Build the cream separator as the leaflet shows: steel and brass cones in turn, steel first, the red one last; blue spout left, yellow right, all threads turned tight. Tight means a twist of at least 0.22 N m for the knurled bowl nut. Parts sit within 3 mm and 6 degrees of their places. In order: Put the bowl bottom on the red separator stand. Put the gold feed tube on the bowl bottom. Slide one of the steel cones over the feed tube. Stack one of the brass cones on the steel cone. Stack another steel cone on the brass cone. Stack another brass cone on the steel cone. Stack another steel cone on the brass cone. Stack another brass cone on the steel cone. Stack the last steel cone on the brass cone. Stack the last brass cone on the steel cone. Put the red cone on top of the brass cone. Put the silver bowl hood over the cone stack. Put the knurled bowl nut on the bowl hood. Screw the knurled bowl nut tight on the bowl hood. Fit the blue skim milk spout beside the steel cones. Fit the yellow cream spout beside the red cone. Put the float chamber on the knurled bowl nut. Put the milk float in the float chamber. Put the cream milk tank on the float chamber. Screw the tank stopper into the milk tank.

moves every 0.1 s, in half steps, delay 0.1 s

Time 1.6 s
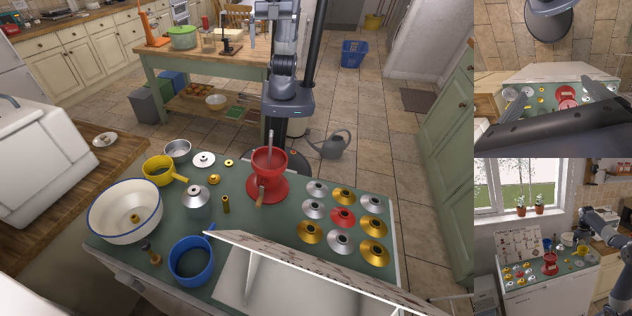C544 R523562441500600500599500488110e548516520

hold
R500494500
R500480500e500482500
R500464500e500464500
R498454502e500456500
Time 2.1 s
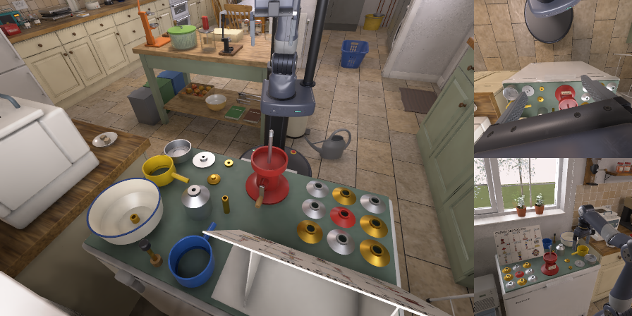C544 R523559441500600500599500488110e548515520

R498448502e500458498
R500454500e500460500
R500460500e500460500
R498472500e500460502
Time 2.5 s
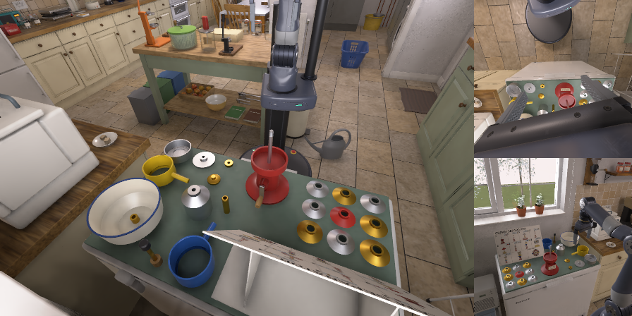C544 R523549441500600500599500488110e548506520

Re500474502
R500498502
hold
hold
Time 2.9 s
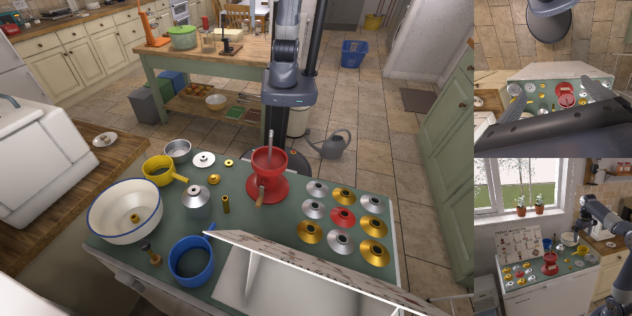C544 R523546441500600500599500488110e548500520

hold
hold
B506496500
B516490500
B527482500
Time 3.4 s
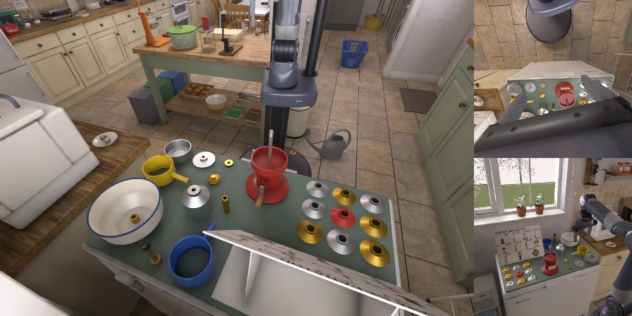C544 R522546440500600499599500488110e547500520

B536476500
B544471501
B548468501
B550467500
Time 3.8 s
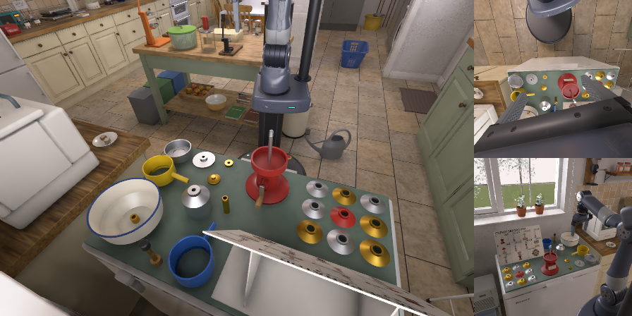C544 R509546424500600500599500488110e536500506

B551466500
B548468500
B543471501
B536477501
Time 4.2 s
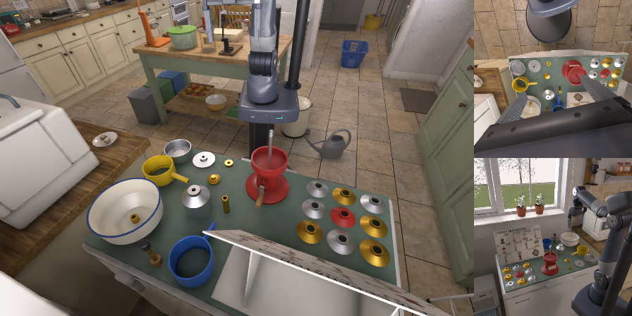C544 R491546404500600500599500488110e518500485

B527482500
R503498504 B517489500
hold
hold
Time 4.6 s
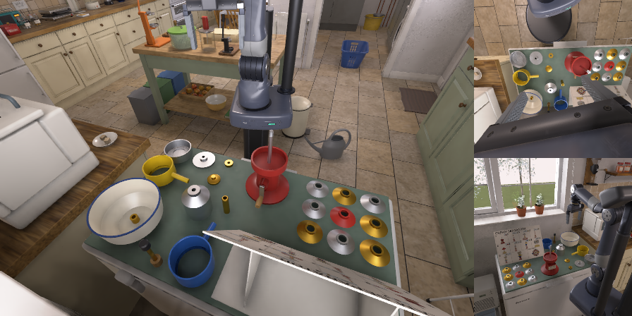C544 R483546394500600500599500489110e509500474

hold
hold
hold
hold
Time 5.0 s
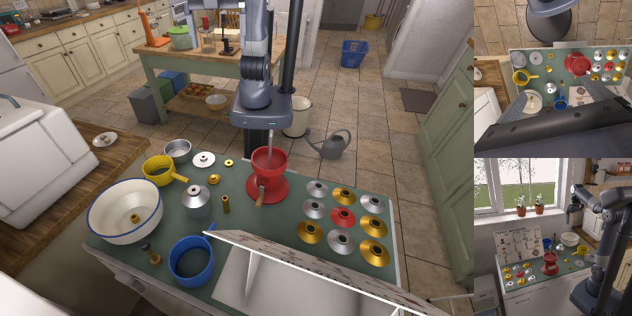C544 R484546395500600500599500489110e509500474

hold
R504506497502506500500
R509512494504514499500
R515520491504524499500
R519524491506532499500
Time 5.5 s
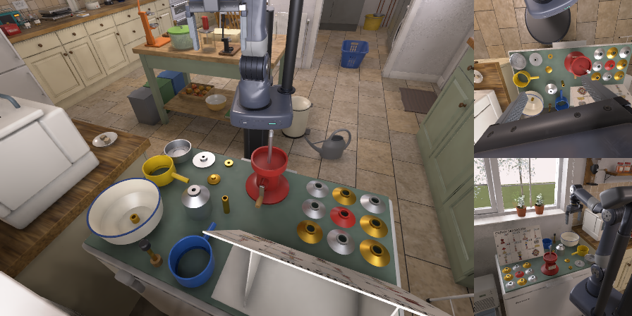C544 R485548394500600501599500484110e509500473

R520526488506534497500
R520526488506534497500
R519524491508536497500
R519524491508536497500
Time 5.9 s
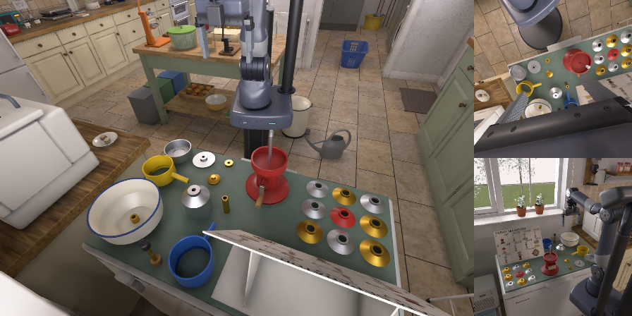C544 R489553391502600505591500459110e508501470

R516524489505536495500
R516522489505536495500
R517520491505536495500
R519522491505536495500
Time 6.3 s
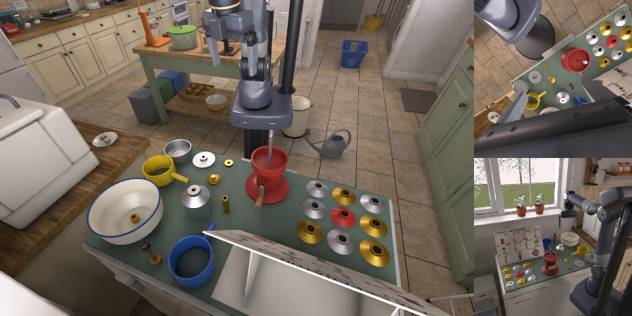C544 R493559389507599509577500436110e507501466

R518522489505536493500
R516520489503536493500
R517520491503536493500
R519520491503536493500
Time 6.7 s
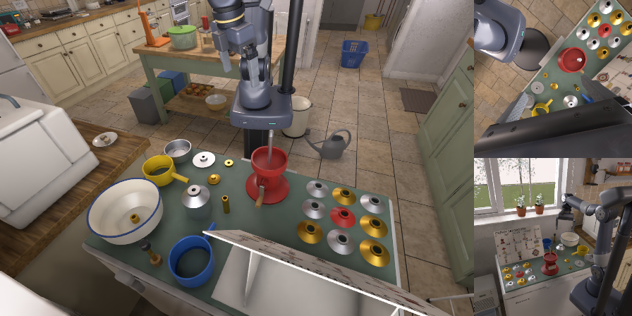C544 R498563386514598510556500417110e507502463

R516520489503536493500
R516520489503536491500
R516520489501536492500
R516518487501536494500
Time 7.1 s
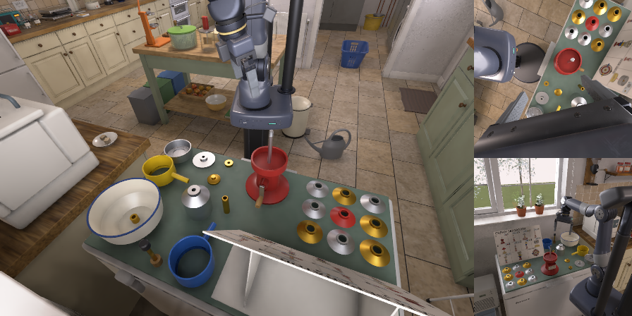C544 R502568384522597508531500405110e506502461

R518518487501536492500
R516520487501536492500
R516520489499536492500
R518520489499536492500
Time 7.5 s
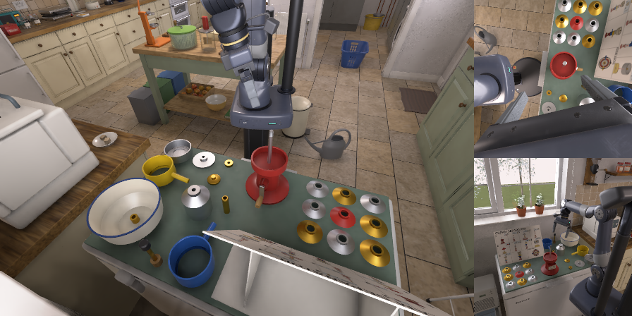C544 R506573381529596501503500400110e506502461

R518520487499536494500
R516522485499536494500
R516522485497536492500
R518522485497536492500
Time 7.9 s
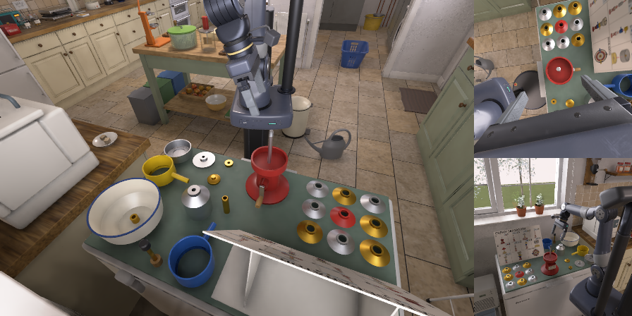C544 R510577378533594492476500403110e507502462

R518524485497536492500
R518524485495536493500
R518524485495534495500
R518522485495530495500
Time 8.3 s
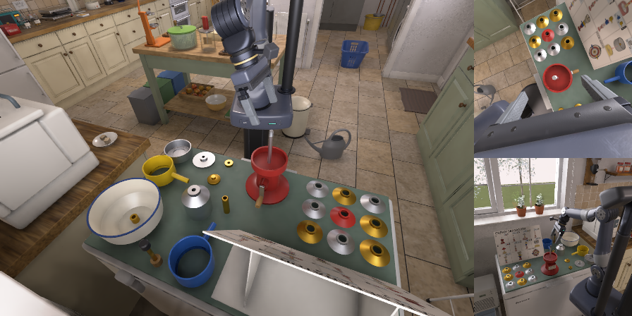C544 R514583374535592480450500413110e507501464

R514520487497524496500
R509514492498516498500
R503506495498508498500
hold
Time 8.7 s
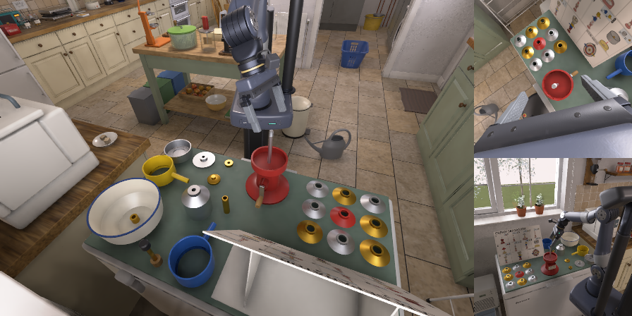C544 R517587371533590472435500424110e508501464

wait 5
R500500502
hold
hold
hold
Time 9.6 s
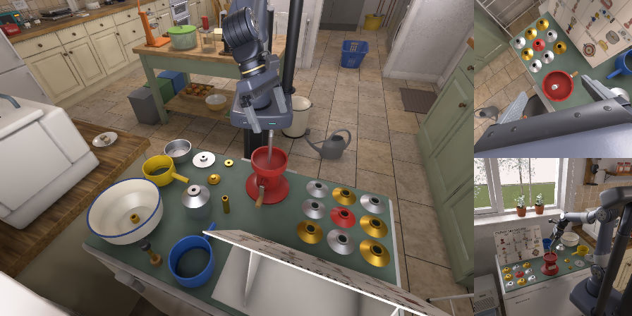C544 R517588371533590471434500425110e508501464

R485512509500500500496
R469526519500500500489
R452542530
R439554537500500500490
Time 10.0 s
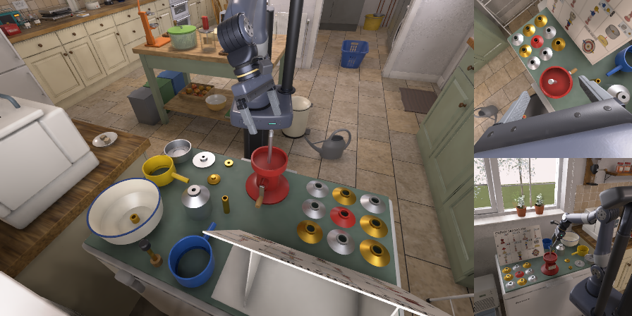C544 R513592374533590471434500425099e508501465

R434560542
R430562544500500502492
R428564545
R428566545500500500492
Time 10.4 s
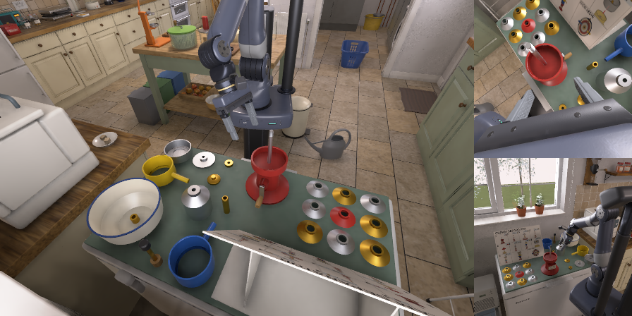C544 R498605382533590471434500425083e504502462

R428566545
R430564544500500500492
R430564542
R430564544502500502492
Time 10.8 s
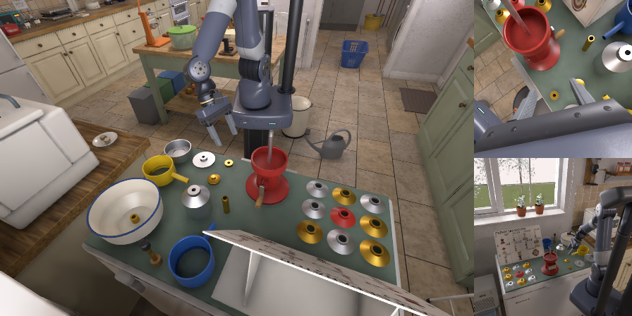C544 R482620391534589470434500425067e495504456

R432564544
R432564544500500502493
R432562542
R438556539500500500497
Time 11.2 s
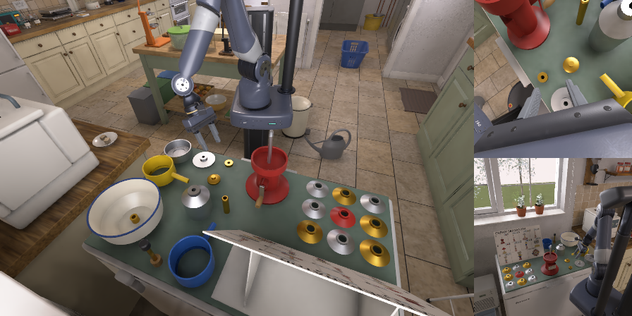C544 R466634401533590471434500425052e481510450

R454542528
R469530519
R486514511
hold
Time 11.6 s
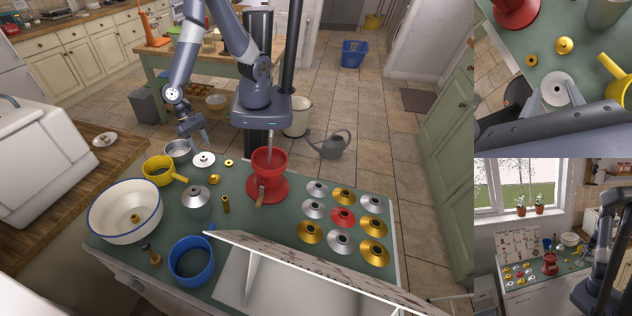C544 R457643406534590471434500425048e469516448

hold
hold
R500500500
hold
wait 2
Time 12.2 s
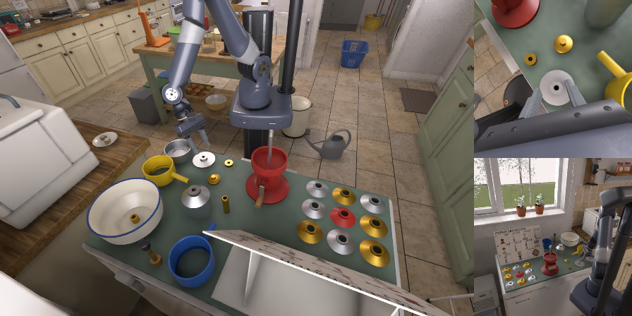C544 R457643406533590471434500425048e469516448

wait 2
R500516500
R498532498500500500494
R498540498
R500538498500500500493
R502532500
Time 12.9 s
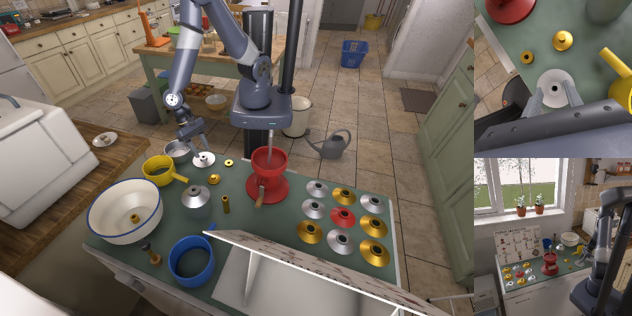C544 R456649406533590471434500425042e465520445

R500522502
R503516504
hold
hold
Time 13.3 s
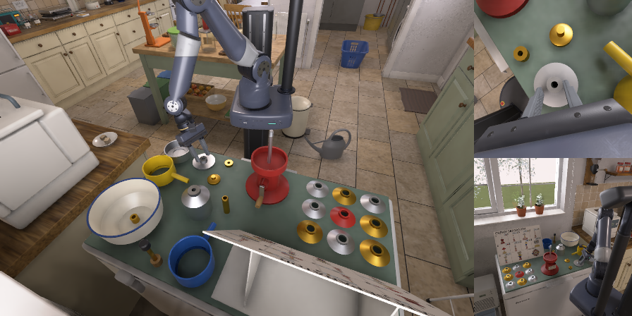C544 R456654405533590471434500425041e461524442

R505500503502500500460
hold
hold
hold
